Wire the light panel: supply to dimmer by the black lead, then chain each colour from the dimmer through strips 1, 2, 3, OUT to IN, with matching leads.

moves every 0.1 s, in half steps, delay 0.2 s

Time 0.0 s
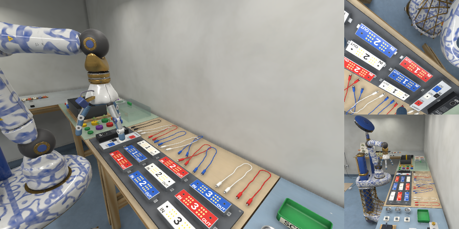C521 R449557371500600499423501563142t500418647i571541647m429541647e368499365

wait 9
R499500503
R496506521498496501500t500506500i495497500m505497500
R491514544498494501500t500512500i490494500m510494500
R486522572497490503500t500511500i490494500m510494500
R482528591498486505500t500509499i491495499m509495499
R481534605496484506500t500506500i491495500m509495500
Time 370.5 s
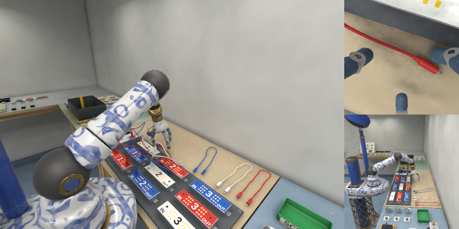C521 R494623456527596498456514589081t500452647i542524646m458524647e488525386

R511498506
R511500506
R511500506
R511500506
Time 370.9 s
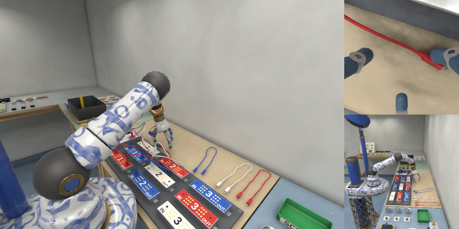C521 R497622457527596498456514589081t500452647i542524646m458524647e488526386

R511500504
R509500505
R510500507
R511500506
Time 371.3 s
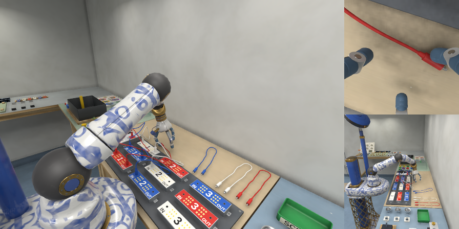C521 R499623458527596498456514589081t500452647i542524646m458524647e489527386

R511500504
R511498504
R511498506
R511500506
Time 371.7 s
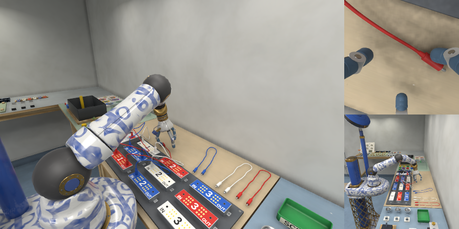C521 R501623460527596498456514589081t500452647i542524646m458524647e489528387

R506500504
hold
R500500500
hold
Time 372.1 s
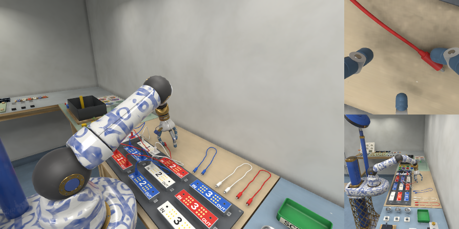C521 R503622460527596498456514589081t500452647i542524646m458524647e489529387

hold
hold
R500480500501500497500
R500462500t500503500i498498500m502499500
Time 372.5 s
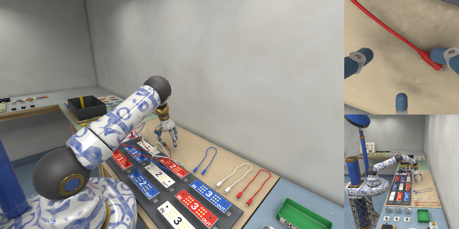C521 R503623460527596498456514589081t500452647i542524646m458524647e489529387

R500444500t500508495i493496496m507496495e499478487
R500440500t500512491i490494491m510494491
R500446500t500512489i489494489m510494489
R500460500t500512490i489494490m511494490
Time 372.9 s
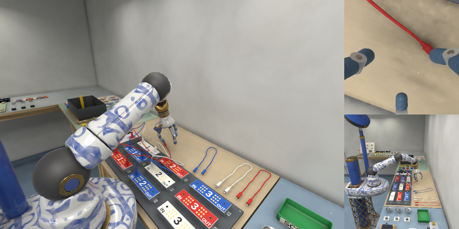C521 R503614460528596499456514589070t500457644i538522644m463522644e489524385

R500480500t500509494i490494494m510494494
Ri491495497m510495497
hold
Rt500502500i495497500m504497500
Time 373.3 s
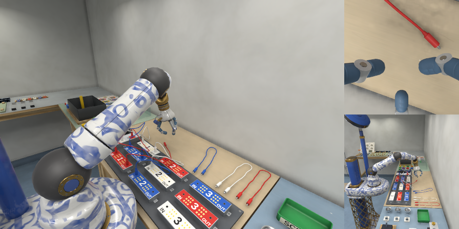C521 R503607460528596499457514589040t500472633i524514633m476514633e488522384

Rt500505500i496498500m504497500
Rt500505500i496498500
Rt500506500
Rt500504500
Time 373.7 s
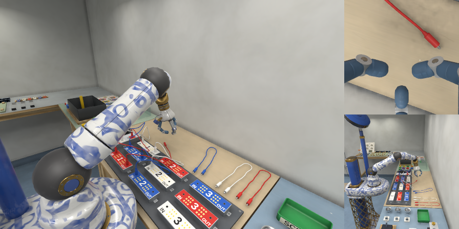C521 R503607460528596499457514589028t500476633i518511633m482510633e488522384

Rt500500499i498499499m502499499
R498500501503508503500t500501500i500499500m501500500
R496500500512520508500t500501499i498498499m502499499
R494502501524534513500t500504498i495497497m505497497
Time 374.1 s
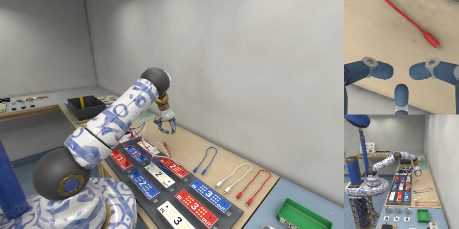C521 R503608460528596499457514589022t500479632i516509632m484509632e488522384

R489502500531548519500t500501501i500501501m499500501
R486504502534558526500t500500501
R483504501537566534500i503502502e531482453
R483504501537568538500
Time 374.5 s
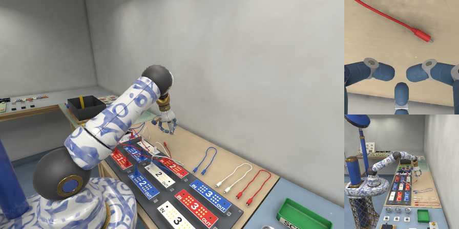C521 R500609461517598512488490599019t500482632i514509632m485508632e491518378

R485504500534568542500
R484506503530568548500
R483508501527566551500
R487524501521556546500
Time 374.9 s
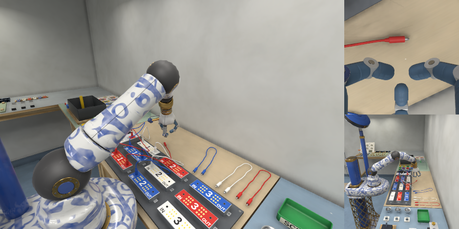C521 R496610462502595530535472589021t500481633i516509633m484509633e497515369

R489550500515540533500
R494562501508522518500
R497554499504508509500
R500532500
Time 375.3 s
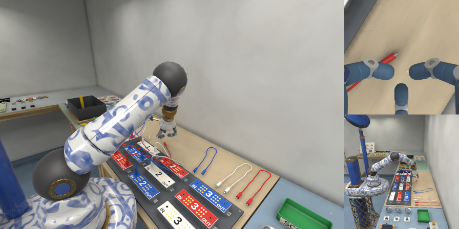C521 R493618463488589545571476566021t500481633i516509633m484509633e501518367

R500514500
hold
hold
hold
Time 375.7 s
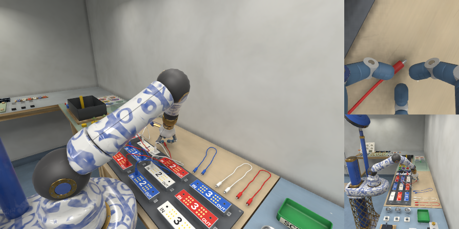C521 R493623463487588545572477565021t500481633i516509633m484509633e502521368

hold
R500500500e480484514
Re464472523
Re459470525
Re462476522
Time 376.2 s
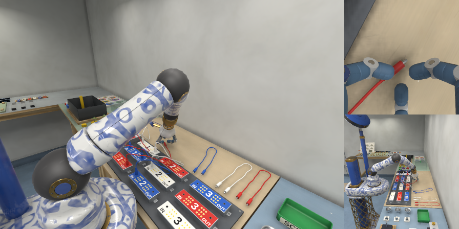C521 R493623463487588545572477566021t500481633i516509633m484509633e499518370

Re463480521
R500500500e463482521
R500500500e462484522
Re462486522
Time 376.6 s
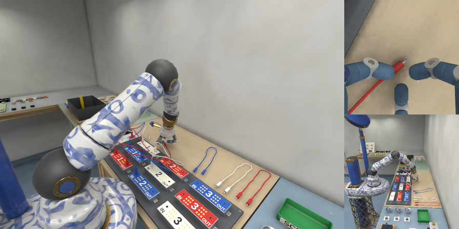C521 R493623463487588545572477566021t500481633i516509633m484509633e491514374

Re462488522
Re458488523
R500500500e456490524
Re463492521
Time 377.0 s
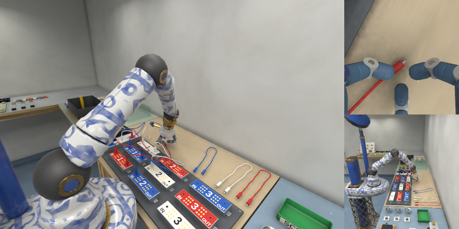C521 R493623463487588545572477566021t500481633i516509633m484509633e483511379

hold
hold
hold
R500500500
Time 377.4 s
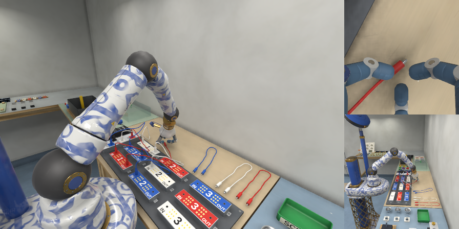C521 R493623463487588545572477566021t500481633i516509633m484509633e479510381

hold
R500504500
R497508499
R497510499499498498500
R497512499
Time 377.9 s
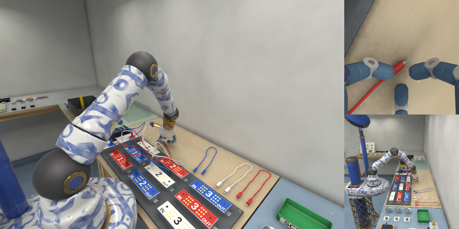C521 R493624463487588545572477566021t500481633i516509633m484509633e479511381

R497512499
R499510498
R499510498
R500510500
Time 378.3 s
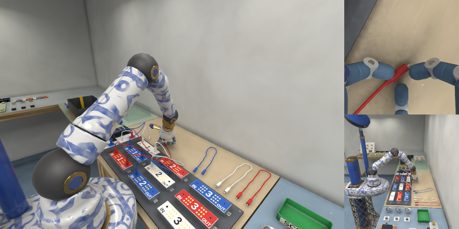C521 R493626462487589545571476566021t500481633i516509633m484509633e480512382

R500510500
R500510500
R500510500
R500510500
